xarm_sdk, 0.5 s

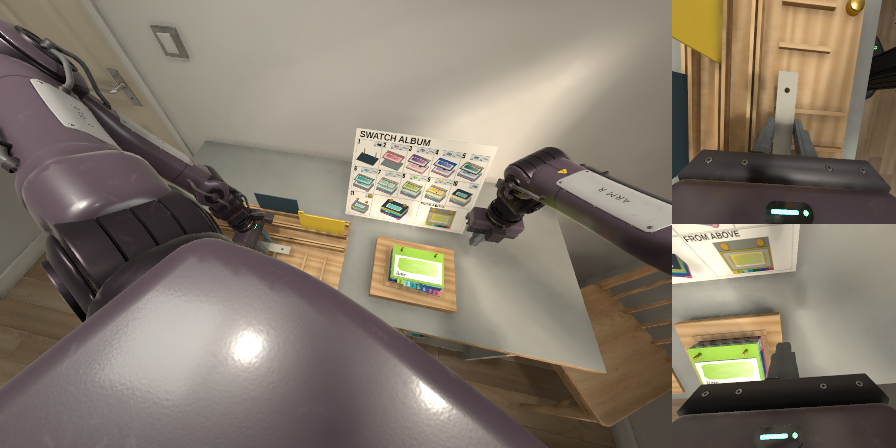R 595 -57 153, 1 0 -100, 45 -89 1, 0. L 244 439 58, 11 -23 -97, -89 -45 0, 26. Base. Head 39 58. Camera 109 47 753, 41 33 -85, 62 -78 0
right.set_servo_cartesian([594.9, -57.5, 153.3, 179.7, -0.3, 26.7])
right.set_gripper_position(0)
left.set_servo_cartesian([243.9, 439.0, 58.5, 179.7, -15.0, -63.0])
left.set_gripper_position(200)
base.move(0.0, 0.0, 0.0)
head.move(38.6, 58.1)

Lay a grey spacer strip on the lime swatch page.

right.set_servo_cartesian([595.0, -57.9, 153.4, 179.7, -0.3, 26.7])
left.set_servo_cartesian([294.1, 337.4, 83.4, 179.6, -15.0, -63.0])
left.set_gripper_position(0)
base.move(-0.1, 0.0, 0.0)
